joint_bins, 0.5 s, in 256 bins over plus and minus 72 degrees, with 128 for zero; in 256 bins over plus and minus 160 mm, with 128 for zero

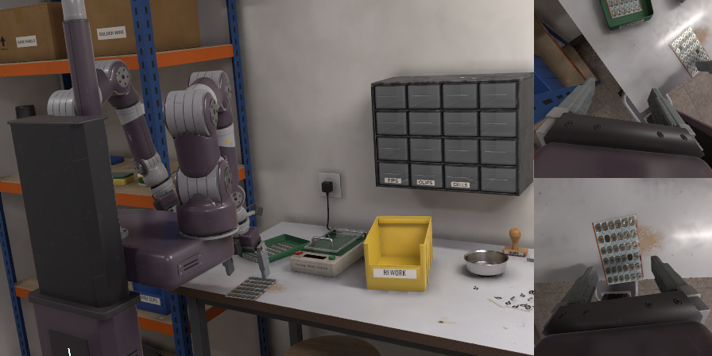R joints -24 -15 83 103 49 -6 147, 292 -104 59, 23 2 -97, 13 -99 1, 94. L joints 9 -3 59 106 73 22 57, 367 158 125, 23 -33 -92, -71 -70 7, 94. Torso joints 686. Camera -977 -1079 668, 80 56 -22, 55 -83 -9

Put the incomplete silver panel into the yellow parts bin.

130 142 129 111 128 129 126 255 128 128 128 128 128 128 128 255 128
